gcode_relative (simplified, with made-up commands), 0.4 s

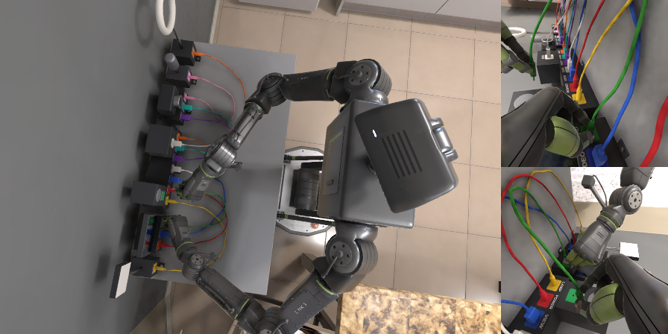R 536 118 136, 77 6 -63, -6 100 2, 1, tips 14 36 123, 16 59 125, 7 44 67, -10 42 59, -22 40 54. L 584 245 50, 76 0 -65, -2 100 -3, 0, tips 16 -38 123, 18 -57 125, 7 -45 63, -10 -43 56, -22 -41 51. Base. Camera 302 149 1131, 2 -14 -99, -99 -14 1

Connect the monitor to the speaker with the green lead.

T1 G91 G1 X1.3 Y3.0 Z-1.6 A0.0 B0.0 C0.0 S0.0
T2 G91 G1 X-10.4 Y1.1 Z22.0 A0.0 B0.0 C0.0 S2.4
T2 M100 (thumb) -2.7 23.0 8.4
T2 M100 (index) -2.9 -22.4 9.5
M100 (base) -0.3 0.0 0.0
